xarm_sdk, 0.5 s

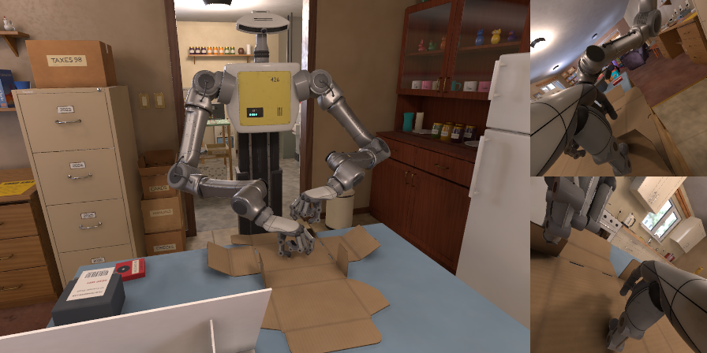R 600 11 14, 15 25 -96, 48 83 29, 28, tips 15 21 122, 17 82 123, 7 47 80, -11 44 71. L 469 63 62, 6 -35 -94, -17 92 -35, 29, tips 15 -19 122, 17 -82 123, 6 -47 81, -11 -43 72. Base. Camera 1403 -227 542, -94 16 -31, 18 98 -2
right.set_servo_cartesian([599.5, 10.9, 14.3, 163.2, 0.4, 150.0])
right.set_gripper_position(226)
right.move_thumb(14.8, 20.9, 122.2)
right.move_index(16.5, 82.2, 123.1)
right.move_middle(7.0, 47.3, 80.0)
right.move_ring(-10.8, 43.5, 71.4)
left.set_servo_cartesian([469.0, 62.6, 61.9, -159.2, 0.1, -169.8])
left.set_gripper_position(238)
left.move_thumb(14.5, -19.1, 122.2)
left.move_index(16.6, -81.7, 123.2)
left.move_middle(6.4, -47.1, 80.5)
left.move_ring(-10.6, -43.5, 71.5)
base.move(0.0, 0.0, 0.0)

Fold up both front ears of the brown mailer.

right.set_servo_cartesian([599.4, 11.5, 1.5, 162.2, 0.2, 150.3])
right.set_gripper_position(301)
right.move_thumb(12.8, 12.4, 125.7)
right.move_index(16.5, 82.3, 123.1)
right.move_middle(6.5, 47.2, 80.1)
right.move_ring(-10.8, 43.5, 71.0)
left.set_servo_cartesian([469.2, 40.4, 25.7, -148.0, 0.0, -169.9])
left.set_gripper_position(227)
left.move_thumb(14.5, -20.3, 122.1)
left.move_index(16.5, -82.2, 122.8)
left.move_middle(6.9, -47.0, 80.5)
left.move_ring(-10.6, -43.5, 71.1)
base.move(0.0, 0.1, 0.0)
